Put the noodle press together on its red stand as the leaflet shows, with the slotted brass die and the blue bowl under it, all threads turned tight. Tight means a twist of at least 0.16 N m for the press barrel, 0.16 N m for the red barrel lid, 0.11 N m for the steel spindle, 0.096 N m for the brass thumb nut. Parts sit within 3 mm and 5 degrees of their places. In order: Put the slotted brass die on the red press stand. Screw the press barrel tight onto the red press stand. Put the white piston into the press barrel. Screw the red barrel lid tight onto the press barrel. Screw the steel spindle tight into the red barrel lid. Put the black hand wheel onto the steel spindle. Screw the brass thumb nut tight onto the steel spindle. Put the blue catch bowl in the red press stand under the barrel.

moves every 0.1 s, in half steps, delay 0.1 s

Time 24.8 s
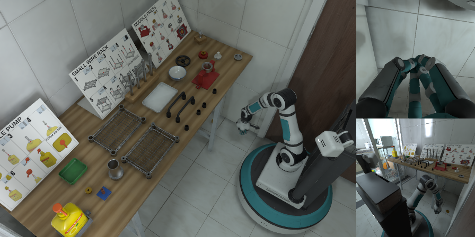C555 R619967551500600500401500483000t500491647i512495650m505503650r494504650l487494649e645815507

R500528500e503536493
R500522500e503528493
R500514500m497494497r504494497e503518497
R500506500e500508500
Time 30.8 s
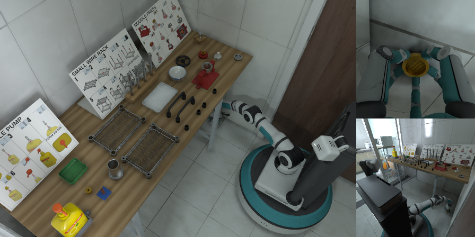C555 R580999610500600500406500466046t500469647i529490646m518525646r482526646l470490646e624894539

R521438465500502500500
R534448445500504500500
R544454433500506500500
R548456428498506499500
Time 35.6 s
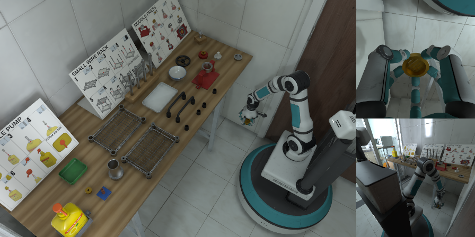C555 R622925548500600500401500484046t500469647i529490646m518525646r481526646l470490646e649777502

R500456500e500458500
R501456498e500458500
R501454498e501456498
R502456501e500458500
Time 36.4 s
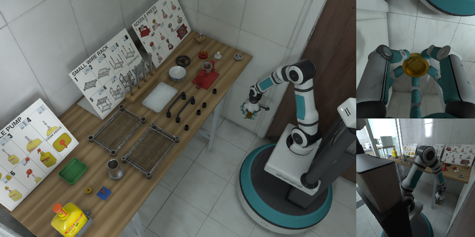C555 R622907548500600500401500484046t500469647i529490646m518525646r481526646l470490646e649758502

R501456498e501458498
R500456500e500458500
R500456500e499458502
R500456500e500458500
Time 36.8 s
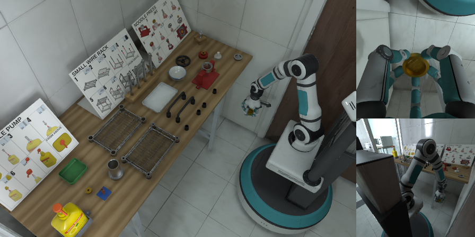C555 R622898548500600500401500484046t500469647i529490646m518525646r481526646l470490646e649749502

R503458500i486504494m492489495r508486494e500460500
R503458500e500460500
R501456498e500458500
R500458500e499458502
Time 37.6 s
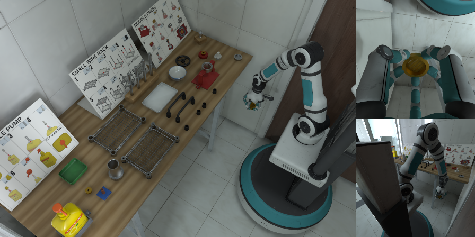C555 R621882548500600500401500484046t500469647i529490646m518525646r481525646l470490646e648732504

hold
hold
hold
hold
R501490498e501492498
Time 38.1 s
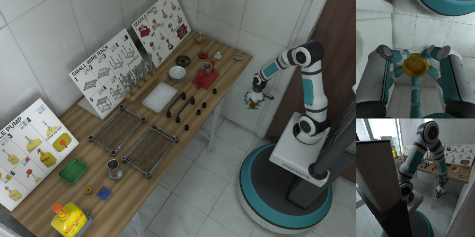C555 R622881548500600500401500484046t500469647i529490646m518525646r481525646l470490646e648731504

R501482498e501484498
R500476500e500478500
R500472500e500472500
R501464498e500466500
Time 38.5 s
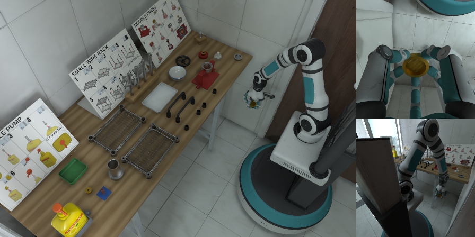C555 R622877548500600500401500484046t500469647i529490646m518525646r481525646l470490646e648728503

R501456498e501460498
R501452498e503456497
R500446500e503454493
R502450501e504456495
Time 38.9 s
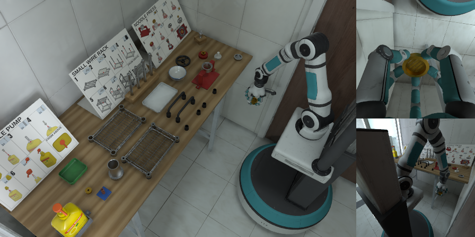C555 R622868548500600500401500484046t500469647i529490646m518525646r481525646l470490646e648719503

R503454500e503458497
R501456498e501458498
R500456500e500458500
R500458500e500458500
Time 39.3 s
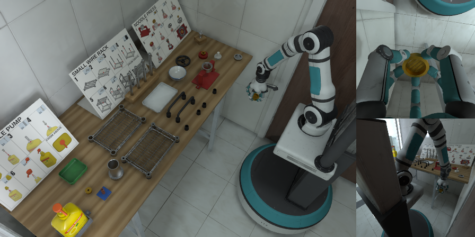C555 R621858548500600500401500484046t500469647i529490646m518525646r481525646l470490646e649710502

R503460500e499460502
R501458498e500458500
R501454498e501458498
R501456498e501458498
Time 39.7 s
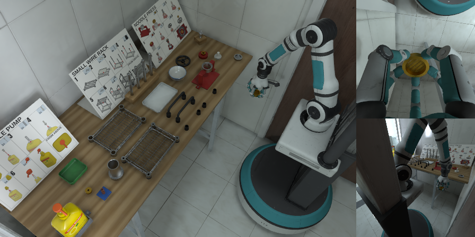C555 R621849548500600500401500484046t500469647i529490646m518525646r481525646l470490646e649701502

R503458500e500460500
R502456501e501458498
R500456500e501458498
R501458498e500460500
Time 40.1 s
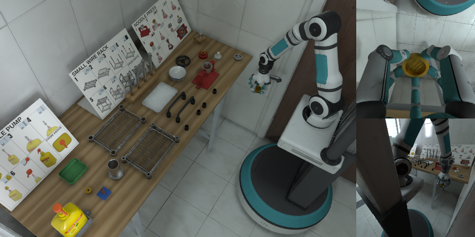C555 R621840549500600500401500484046t500469647i529490646m518525646r481525646l470490646e649692502

R501458498e500460500
R503458500e500460500
R503458500e500460500
R501456498e501458498
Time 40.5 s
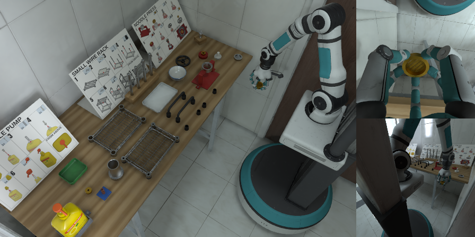C555 R622832548500600500401500484046t500469647i529490646m518525646r481525646l470490646e649683502

R501456498e500458500
R501454498e500458500
R502458501e499458502
R502456501e500458500
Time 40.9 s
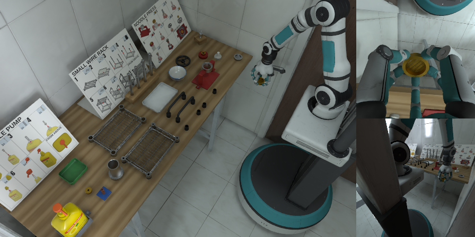C555 R622822548500600500401500484046t500469647i529490646m518525646r481525646l470490646e649674502

R501454498e501458498
R501458498e500458500
R501460498e499460502
R503458500e500460500
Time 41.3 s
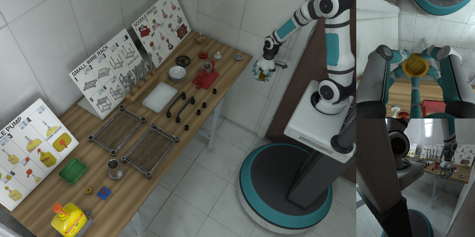C555 R621814548500600500401500484046t500469647i529490646m518525646r481525646l470490646e649665502

R503454500e503458497
R501456498e501458498
R501458498e500460500
R501458498e500460500
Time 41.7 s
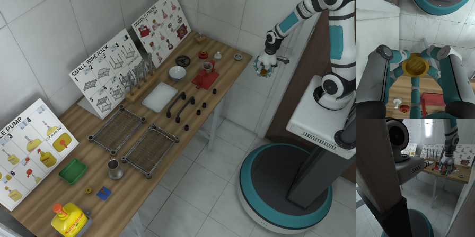C555 R621804548500600500401500484046t500469647i529490646m518525646r481525646l470490646e649656502

R503458500r509487493e500460500
R503458500e500460500
R501458498e500460500
R500460500e499460502
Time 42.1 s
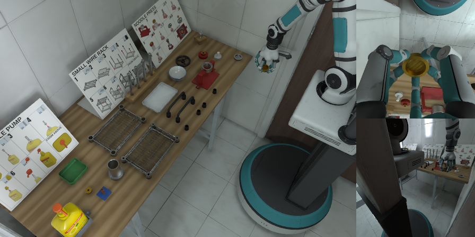C555 R622796548500600500401500484046t500469647i529490646m518525646r482526646l470490646e649647502

R501464498e498462506
R503472500e497468507
R503480500e498480506
R501488498e500490500
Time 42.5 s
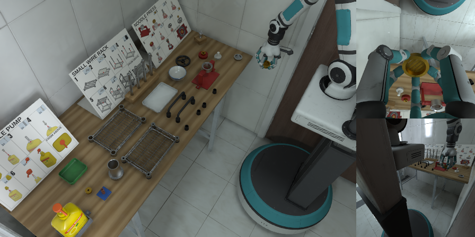C555 R622789548500600500401500484046t500469647i529490646m518525646r482526646l470490646e648639503

R501492498
hold
hold
hold
R503482500
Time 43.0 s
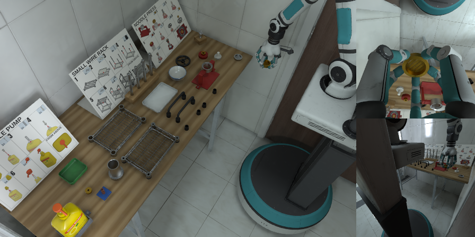C555 R621789548500600500401500484046t500469647i529490646m518525646r482526646l470490646e648638504

R503470500
R501476498
hold
hold
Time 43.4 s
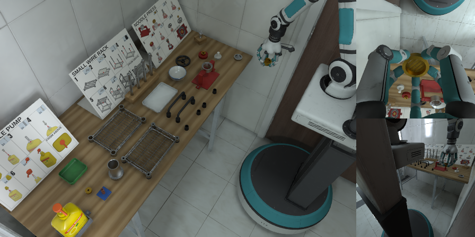C555 R622785548500600500401500484046t500469647i529490646m518525646r482526646l470490646e650636501

hold
hold
B505503500
B512507500
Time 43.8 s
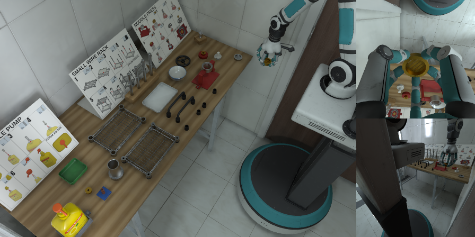C555 R621785548500600500401500484046t500469647i529490646m518525646r482526646l470490646e649636501

B520511499
B528516499
B536520499
Rr508486493l516505493 B542523499
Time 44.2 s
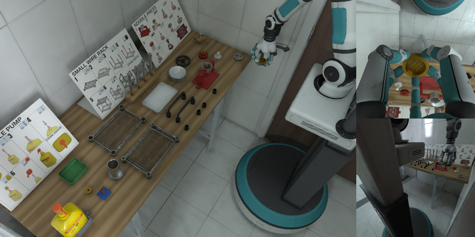C555 R613785549500600500401500484046t500469647i529490646m518525646r482526646l470490646e640636501

B546526499
B549528499
B551529499
B552529499
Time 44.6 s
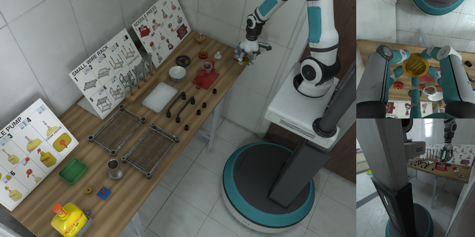C555 R590785551500600500401500484046t500469647i529490646m518525646r481525646l471490646e618636503

B552529499
B550528499
B546526499
B540523499
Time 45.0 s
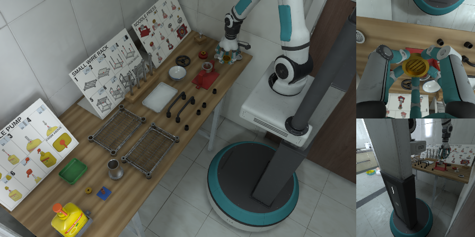C555 R565785553500600500401500484046t500469647i529490646m518525646r481525646l471490646e592636505

B534519499
B527515500
B520511500
B512507500
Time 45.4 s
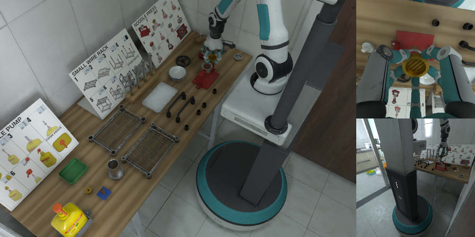C555 R547785554500600500401500485046t500469647i529490646m518525646r481525646l471490646e575636507

hold
hold
hold
hold
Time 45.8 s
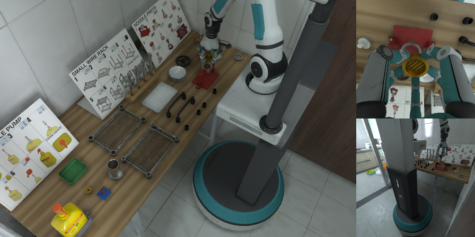C555 R544785555500600500401500485046t500469647i529490646m518525646r481525646l471490646e572636507

hold
hold
hold
hold
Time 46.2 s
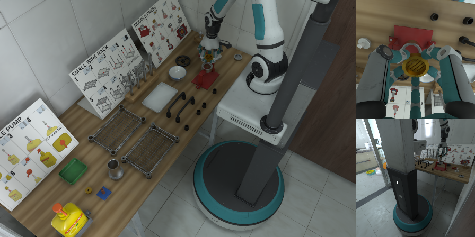C555 R544785555500600500401500485046t500469647i529490646m518525646r481525646l471490646e571636507

R502504504500530500500
R501510508500562500500
R501514514500584500500l516506492
R500514516500594500500
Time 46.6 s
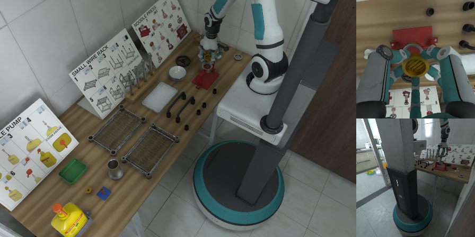C555 R544786556500600500401500515046t500469647i529490646m518525646r481525646l471490646e571637509

R500512513500584500500
R501510508502564501500l515506493
R502504504502536501500
hold
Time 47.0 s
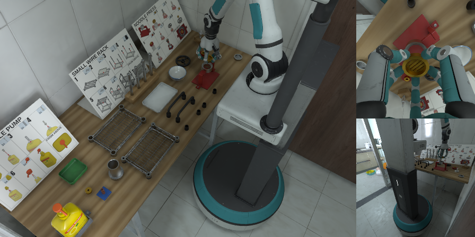C555 R544790559500600500424500565046t500469647i529490646m518525646r481525646l471490646e569640512

R502496501500502500500
hold
R501498498
hold
hold
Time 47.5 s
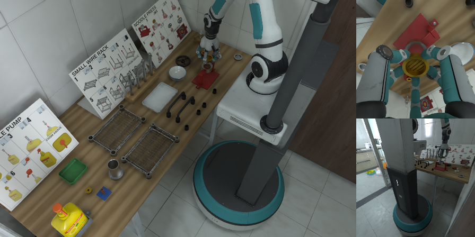C555 R544790559500600500426500567046t500469647i529490646m518525646r481525646l471490646e569640513

R501518498
R503538497
R501544496
R501538496
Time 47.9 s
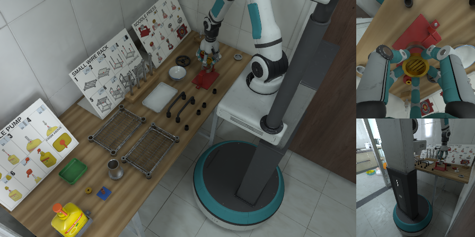C555 R544795559500600500426500567046t500469647i529490646m518525646r481525646l471490646e568642515

R503528497
R504518498
hold
R501500498
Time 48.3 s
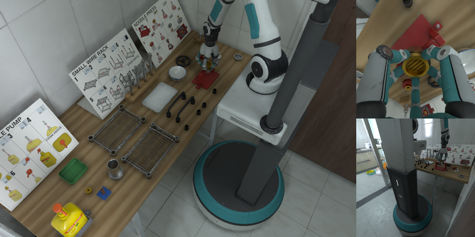C555 R544801558500600500426500567046t500469647i529490646m518525646r481525646l471490646e565646520

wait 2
Rt499509497i489503496m494492497r506490496l511504496
Rt500503499i496501499m498497499r502496499l504501499
R501498498500502500500t500499500i501500500m500501500r500501500l499500500
hold
R502498501500502500500t500499500m500501500r500501500
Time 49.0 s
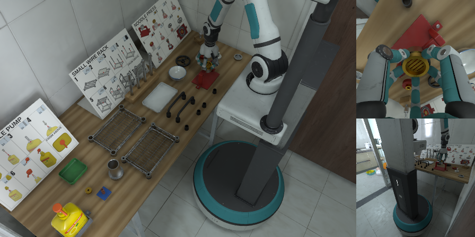C555 R544801558500600500427500568049t500468647i531490647m519526647r481527647l469490647e565646520

R502498501i500500499m501501500r499500500l500500499
Rt500497500i503499500m502502500r498502500l498499500
Rt500495500i505498500m503504500r496504500l495498500
hold
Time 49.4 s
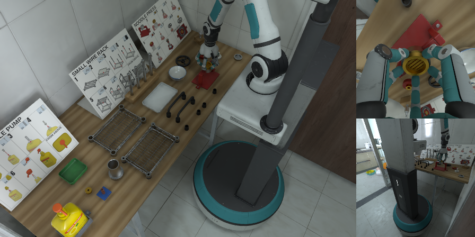C555 R544801559500600500427500568053t500466647i532489646m520528647r479528647l468489646e565646520

Rm501502500r499502500l497499500
R500494497i501500500l499500500
R495474491500496500500t500496499i504499500m502503500r499502500l496499500
R486452479500490500500t500495499i505499500m503504500r497504500l495499500
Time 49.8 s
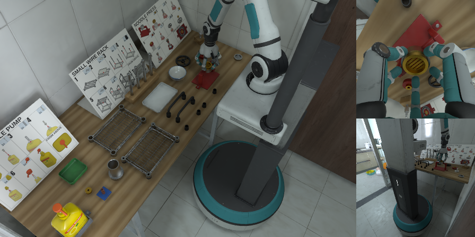C555 R543800558500600500427500568060t500462647i536488647m522531647r477531647l464488646e565646520

R463456447500476500500t500496500
R439472417500460500500
R426488401500452500500
R422494396499448502500
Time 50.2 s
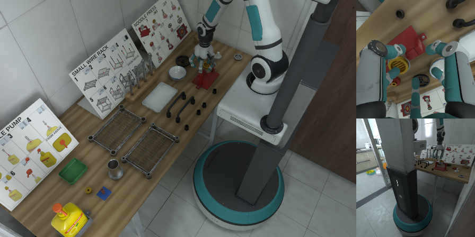C555 R533792545501600501414500550069t500457647i541487647m525535647r475535647l459487646e564640509

R421496395499448502500
R424496394499448502500
R424496394497448500500
R421496395497450500500
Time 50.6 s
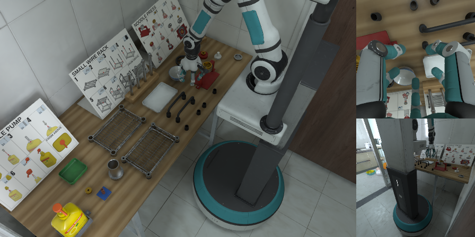C555 R516792522500600501401500513070t500457647i541487647m525535647r475535647l459487646e556638497

R421496395499450502500
R421496395499448502500
R422496396497448500500
R422496396497448500500
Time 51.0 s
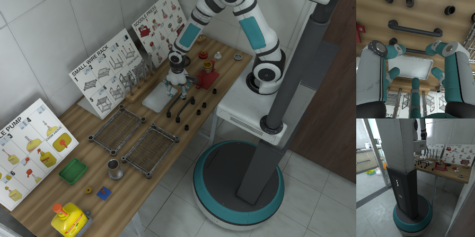C555 R499791499501600501403501475070t500457647i541487647m525535647r475535647l459487646e548639485

R422496396497448503500
R421496395497448503500
R419494396497450500500
R421496397497450500500
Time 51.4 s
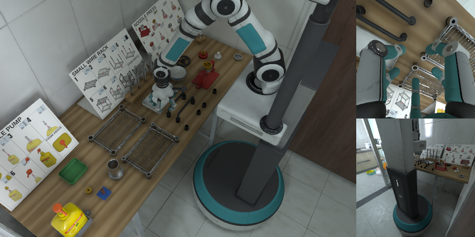C555 R482790476500600501420501440070t500457647i541487647m525535647r475535647l459487646e540643474

R421496397499448502500
R422496396499448502500
R422496396499448502500
R422496396499450502500
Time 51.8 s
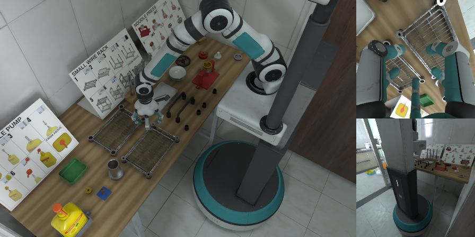C555 R464790453500600501449501414070t500457647i541487647m525535647r475535647l459487646e532649463

R422494396499450502500
R424494397499448502500
R424494397499448502500
R424494397497450500500
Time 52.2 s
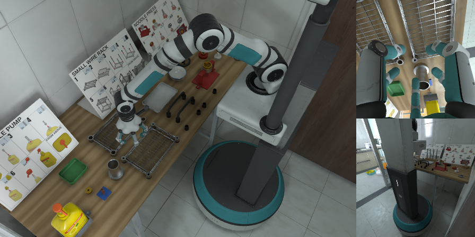C555 R447789430500600501486501401070t500457647i541487647m525535647r475535647l459487646e525660452

R426496401497452500500
R432498409499454502500
R450506431499462502500
R470512458499474502500
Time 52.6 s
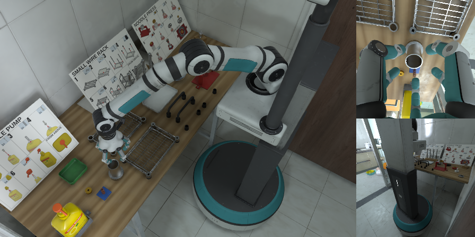C555 R431789409501600501521500402070t500457647i541487647m525535647r475535647l459487646e517677442

R488508483499486502500
R498500496
hold
hold
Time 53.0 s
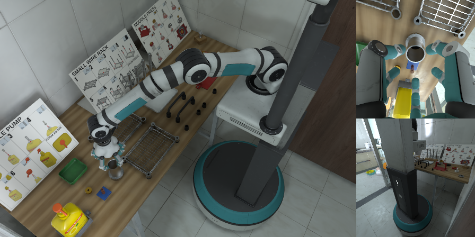C555 R429791405501600500530500405070t500457647i541487647m525535647r475535647l459487646e515685439

hold
hold
hold
R503496503
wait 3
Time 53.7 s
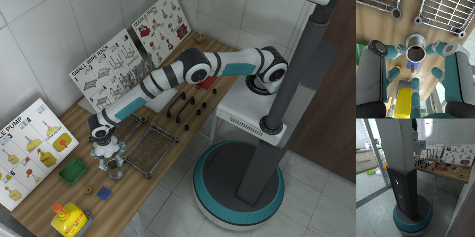C555 R428791405501600500530500405070t500457647i541487647m525535647r475535647l459487646e515685439

R504522498
R505548497
R504562498
R503560500500500503500
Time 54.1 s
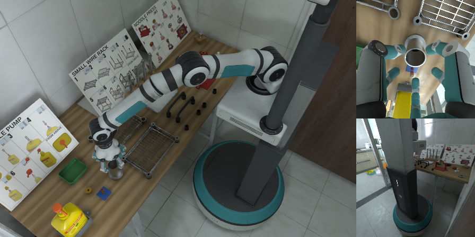C555 R429798405501600500530500405070t500457647i541487647m525535647r475535647l459487646e514688439

R504548501
R504532501
R503514500
hold
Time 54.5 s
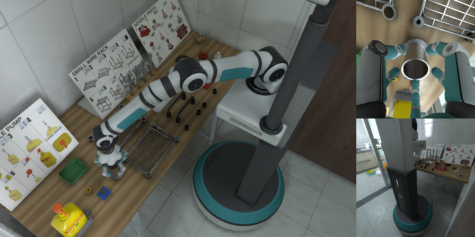C555 R429808405500600500530500405070t500457647i541487647m525535647r475535647l459487646e512695438

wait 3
Rt500502500i498500500m499498500r501498500l501500500
Rt500505500i495501500m497496500r503496500l504501500
Rt500505500m497496500r503496500
Rt500505500i495502500m497496500r503496500l504501500
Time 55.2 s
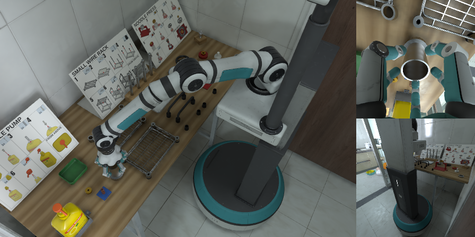C555 R429808405500600500530500405064t500461647i538488647m523532647r476533647l461487646e512695438

Rt500505500i495502500m497496500r503496500l504501500
Rt500505500i495502500m497496500r503496500l504501500
Rt500505500i495501500m497496500r503496500l504502500
Rt500505500i495501500m497496500r503496500l504502500
